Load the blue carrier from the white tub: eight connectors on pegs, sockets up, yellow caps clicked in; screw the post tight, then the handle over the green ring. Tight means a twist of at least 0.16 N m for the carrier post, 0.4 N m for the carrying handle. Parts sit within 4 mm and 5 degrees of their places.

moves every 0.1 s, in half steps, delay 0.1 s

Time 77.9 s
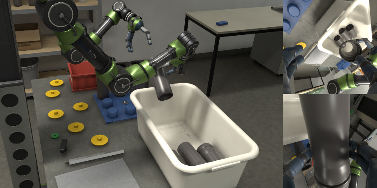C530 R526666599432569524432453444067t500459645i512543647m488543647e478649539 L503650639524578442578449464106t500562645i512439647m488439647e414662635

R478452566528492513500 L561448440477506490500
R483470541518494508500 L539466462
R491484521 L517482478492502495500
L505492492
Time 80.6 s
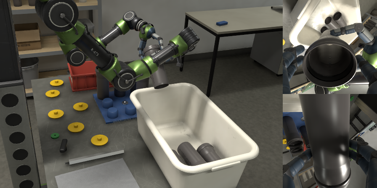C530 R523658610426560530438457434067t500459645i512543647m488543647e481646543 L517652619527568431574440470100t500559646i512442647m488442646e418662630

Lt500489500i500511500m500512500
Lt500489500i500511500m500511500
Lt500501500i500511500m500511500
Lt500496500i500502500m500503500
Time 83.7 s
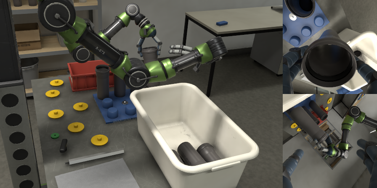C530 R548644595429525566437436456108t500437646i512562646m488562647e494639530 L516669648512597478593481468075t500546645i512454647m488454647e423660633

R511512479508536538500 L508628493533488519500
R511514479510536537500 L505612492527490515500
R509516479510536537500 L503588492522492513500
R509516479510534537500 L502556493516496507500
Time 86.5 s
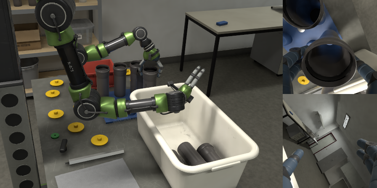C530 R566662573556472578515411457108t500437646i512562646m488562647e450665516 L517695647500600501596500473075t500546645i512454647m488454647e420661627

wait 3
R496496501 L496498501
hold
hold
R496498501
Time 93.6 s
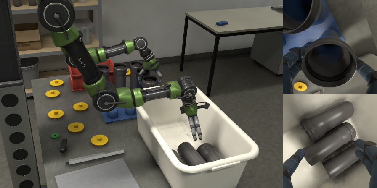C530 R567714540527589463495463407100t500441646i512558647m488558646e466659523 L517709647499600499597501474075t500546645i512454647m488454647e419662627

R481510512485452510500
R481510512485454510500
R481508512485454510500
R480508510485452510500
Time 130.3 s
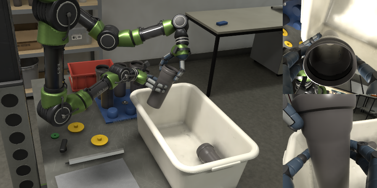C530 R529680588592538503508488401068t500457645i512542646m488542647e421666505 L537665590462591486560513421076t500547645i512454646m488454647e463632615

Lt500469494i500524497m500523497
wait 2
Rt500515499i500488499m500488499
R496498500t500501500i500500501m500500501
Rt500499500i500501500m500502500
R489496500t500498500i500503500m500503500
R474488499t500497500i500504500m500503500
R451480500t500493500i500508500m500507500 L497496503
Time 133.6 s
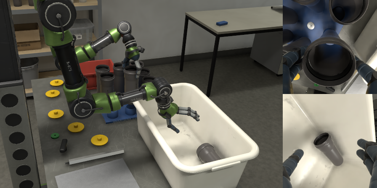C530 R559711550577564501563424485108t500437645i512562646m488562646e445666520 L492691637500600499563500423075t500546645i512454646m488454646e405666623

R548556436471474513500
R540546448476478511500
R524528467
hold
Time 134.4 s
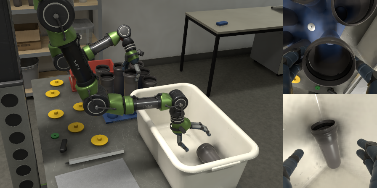C530 R569723538570571502571430513108t500437645i512562646m488562646e458662521 L491695638500600500563500422075t500546645i512454646m488454646e403666623

hold
hold
L500498500
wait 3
R511514489494496502500t500505500i500495500m500495500 L500510496503500501500
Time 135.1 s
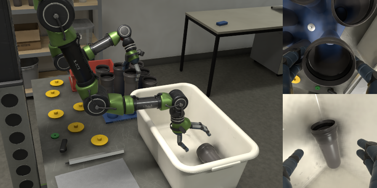C530 R569723538570571501571430513108t500437645i512562646m488562646e458662521 L492695638500600500563500422075t500546645i512454646m488454646e404666623

R524528478489492504500t500506500i500494500m500494500 L502522493
R541548467486486508500i500494500m500494500 L501534491
R552560463484484508500t500506500i500494500m500494500 L500540496
R555564470488488507500t500503501i500497501m500497501 L499544498
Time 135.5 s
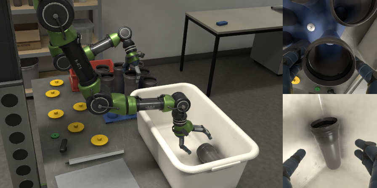C530 R572727535569573501571432518097t500442645i512557646m488557646e462661521 L492698638499600501563501422075t500546645i512454646m488454646e403666622

R553560482t500513501i500490501m500490501 L497548499
R542548492t500504500i500497500m500497500 L496548500
R533540498t500512500i500491500m500491500 L496546500
R528532500t500496500i500502500m500502500 L496532500
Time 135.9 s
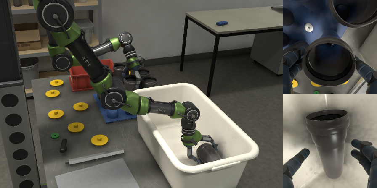C530 R581738532566575500572436526081t500451646i512549647m488549647e478653523 L492706637499600501563502422075t500546645i512454646m488454646e401666622

R523526500t500496500m500503500
R515516501i500504500
R506508500 L500500500
hold
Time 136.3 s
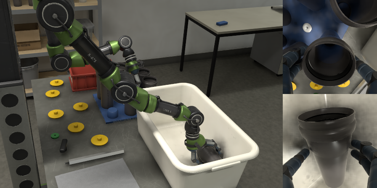C530 R585742532567575500572436526085t500449646i512551647m488551647e485648524 L492709637499600501563502422075t500546645i512454646m488454646e401666621

hold
hold
hold
Rt500507500i500493500m500492500 Lt500485499i500513500m500512500
Rt500511500i500489500m500489500 L498498501t500501500i500500501m500500501
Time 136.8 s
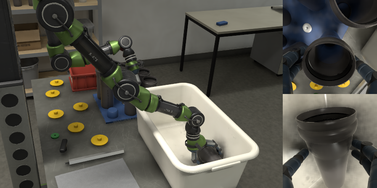C530 R585743532566575500572436525086t500448646i512551647m488551647e487647524 L492709637499600501563502422075t500546645i512454646m488454646e401666621

Rt500511500i500489500m500489500 Lt500502500i500499500m500499500
Rt500511500i500489500m500488500 L498494501t500503500i500498500m500498500
Rt500504500i500497500m500497500 L497482499t500503500i500497500m500497500
Rt500515498i500489499m500489499 L497464499t500508500i500492500m500492500
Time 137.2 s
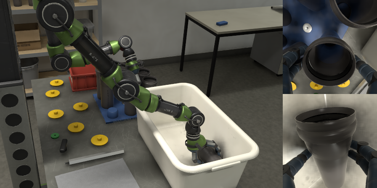C530 R586742532566575500572436526069t500456646i512543647m488543647e487647524 L492709638499600501563502422082t500550645i512451647m488451647e401666622

R497500499t500525494i500481497m500482497 L497446499t500512501i500489500m500489500
Rt500528493i500478496m500478496 L498432501t500509501i500492500m500492500
Rt500529493i500476496m500476496 L498432501t500505500
R498494501i500475496 L498440501
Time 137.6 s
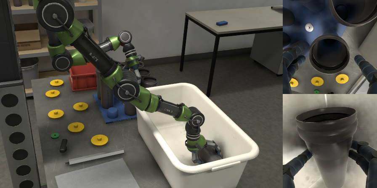C530 R586743532566575500572436526067t500459645i512543647m488543647e487647524 L492701637499600501563501422101t500560646i512442647m488442647e402666622

R498478501 L497460499
R498458501
R497440499
R497436499
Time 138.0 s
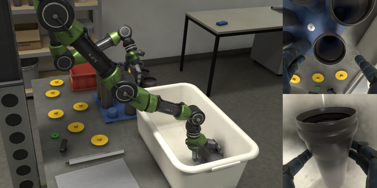C530 R586739532566575500572436526067t500459645i512543647m488543647e485648523 L492695637499600501563501422102t500560645i512441647m488442647e404666623

R496452500 L498498501
hold
hold
hold
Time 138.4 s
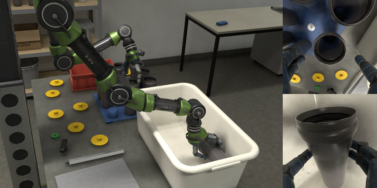C530 R585732532566575500572436525067t500459645i512543647m488543647e480652523 L492694637499600501563501422102t500560645i512441647m488442647e404666623

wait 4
L496498500
hold
hold
hold
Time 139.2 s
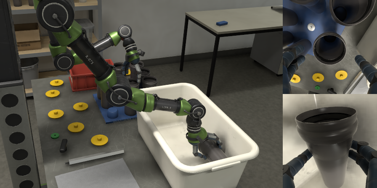C530 R585733532566575500572436525067t500459645i512543647m488543647e480652523 L492694637499600501563501422102t500560645i512441647m488442647e404666623

R485486517506498500500 L502488493496496495500t500502500i500498499m500497499
R471474535515498499500 L505474485489492489500
R450458560525496497500 L510456477480486482500i500498500m500498500
R435444576531494497500 L514444469474482478500m500499500
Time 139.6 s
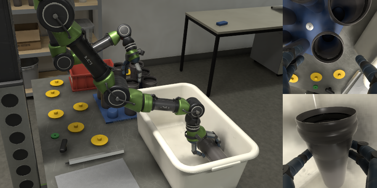C530 R583731535566575504572435523067t500459645i512543647m488543647e478653523 L493692636502600498564497424105t500562645i512440646m488440646e403666622

R423434585535492495500 L518434463471478475500
R420428587536492495500 L520430458468476472500
R415426586536490495500 L521428455468476472500
R415424584539490496500 L523428453467478470500
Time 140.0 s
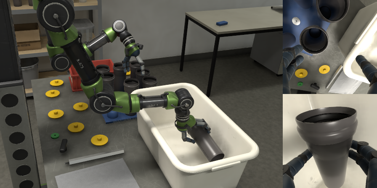C530 R570719550568570522570429512067t500459645i512543647m488543647e460661521 L497681629519596482572474436106t500562645i512439647m488439647e400666621

R411422581539490496500 L523428448465478471500
R411422579537490496500 L525430443465478471500
R410420578537490496500 L529432435463478471500
R409420576537490496500 L531438430464480473500
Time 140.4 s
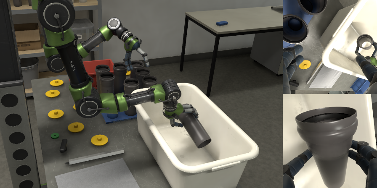C530 R556707563568563538568427501067t500459645i512543647m488543647e447665519 L501669620537587468573452451106t500562645i512439647m488439647e395667619

R408418574537490496500 L535444424464480473500
R410418571535490497500 L536454422465482475500
R409416569535490497500 L532464428470484477500
R408416567535490497500 L526472441476488481500
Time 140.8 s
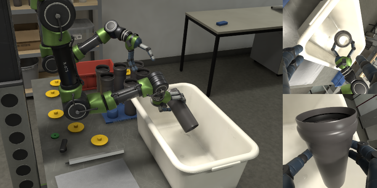C530 R544695574566554551567426491067t500459645i512543647m488543647e439666517 L507662609550576458570436468106t500562645i512439647m488439647e392667618

R409416563535490497500 L515482462484492487500
R412420560533490498500 L507490480491496493500
R423430551529490497500
R439444541523492498500
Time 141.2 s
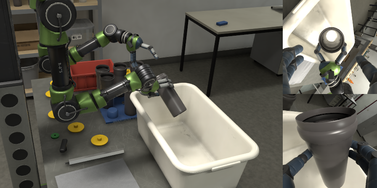C530 R528681585564542565567429480067t500459645i512543647m488542647e427667513 L510659603557568454567429477106t500562645i512439647m488439647e389667617

R461462526516494498500
R479480512
hold
hold
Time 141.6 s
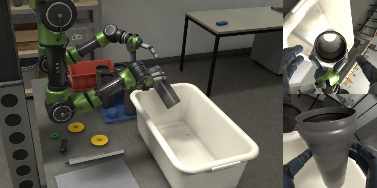C530 R523676589562536569567430477067t500459645i512543647m488542647e424667512 L510659603557568454567429477106t500562645i512439647m488439647e389667617

hold
L510512492t500497500i500503500m500503500
L523526482t500494501i500504501m500504501
L533540474t500497500i500503500m500503500
L536544471t500493501i500505501m500506501
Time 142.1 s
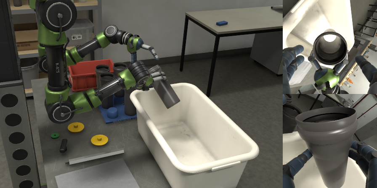C530 R523676589562536569567430477067t500459645i512543647m488542647e424667512 L511661602557568454567429477102t500560645i512441647m488441647e389667617

L534544472501500502500t500501500i500500499m500500499
L530538473m500499500
L521526481
L510514488i500499500
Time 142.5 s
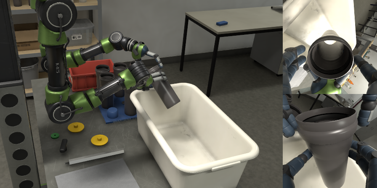C530 R523676589562536569567430477067t500459645i512543647m488542647e424667512 L517668598556569454567430477097t500558646i512443647m488443647e392667618

hold
hold
hold
Lt500497500i500504500m500504500
Lt500489500i500512500m500511500
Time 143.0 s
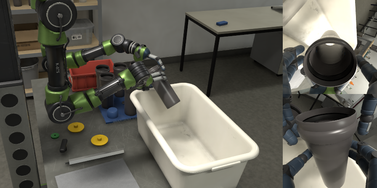C530 R523676589562536569567430477067t500459645i512543647m488542647e424667512 L519670596556569454567430477100t500559646i512442647m488442647e393667618

Lm500511500
Lt500489500i500512500m500511500
Lt500489500i500512500m500512500
Lt500502500i500499500m500512500
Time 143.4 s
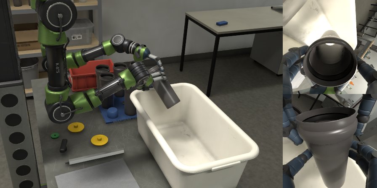C530 R523676589562536569567430477067t500459645i512543647m488542647e424667512 L519670596556569454567430477080t500550646i512453647m488453647e393667618

Lt500495500i500504500m500503500
Lt500483498i500512499m500510499
Lt500471496i500520498m500517498
Lt500469495i500522497m500521497
Lt500469495i500525497m500523497
Lt500470495m500524497
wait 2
R497498499t500514499i500487499m500487499
Rt500501500i500500501m500500501
R497498497t500499500i500502500m500502500
R493496494t500498500i500503500m500503500
R483490483t500497500i500504500m500504500
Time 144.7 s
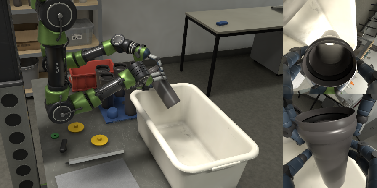C530 R523676588562536569567429477071t500456645i512545647m488544647e424667512 L519670596556569454567430477075t500547645i512454647m488455647e393667618

R469482469t500491500i500507500m500507500 L496496501
R453474451t500483500i500515500m500515500 L484482515501502502500
R448466437t500483500i500514499m500515499 L468466529503504507500
R462468418500508500500 L448444550507506512500
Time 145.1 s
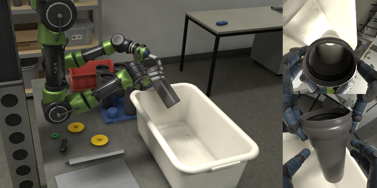C530 R520674585562536569567430477086t500448645i512552647m488551647e420666511 L519669597556569454567430476075t500547645i512454647m488455647e393667618

R487476404500516500500 L432428563509508518500
R521488400500526500500i500502500m500502500 L421418573512508521500
R546496403500530500500 L414416576515506527500
R556502416500530500500 L405424577516504530500
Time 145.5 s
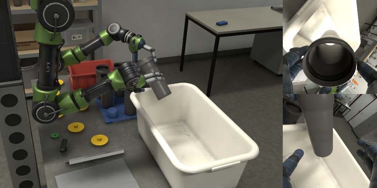C530 R516670571567536565565430472107t500437645i512561646m488562646e411665510 L509660605548575455572437471075t500547645i512454647m488455647e394667619

R550504434500524500500 L396434576516502535500
R533502457499516498500 L387460574517502538500
L382484567520502541500
L384522555521502543500
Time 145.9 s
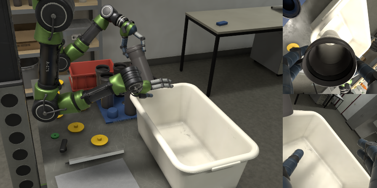C530 R525671559575536555561430463108t500437645i512562647m488562647e412665513 L494649618534586461581452465075t500547645i512454647m488455647e400666622

L391554540523500543500
L408590523525498537500
L426614509527496530500
L445628502526494524500
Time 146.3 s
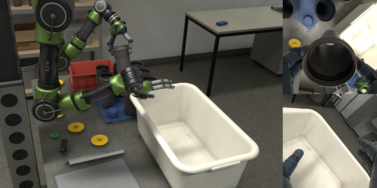C530 R525670558576536554560429463108t500437645i512562647m488562647e412665513 L476656626514595472589476461075t500547645i512454647m488455647e397667621

L457634499528494517500
L465636505528494513500
L472634506529494508500
L480616510526494507500
